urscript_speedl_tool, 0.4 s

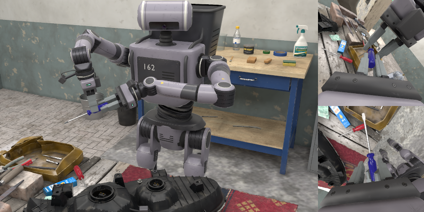R -263 512 1275, 13 99 4, -30 0 95, 40. L -229 518 1289, -91 30 -27, -39 -49 78, 19. Camera 1655, -1 37 93, 100 2 0

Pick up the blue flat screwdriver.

speedl(in_tool([0.001, 0.000, -0.103, 0.00, 0.00, 0.00]), a=5) # right
rq_move(146) # right
speedl(in_tool([0.047, -0.045, -0.049, 0.18, -0.18, -0.33]), a=5) # left
rq_move(254) # left
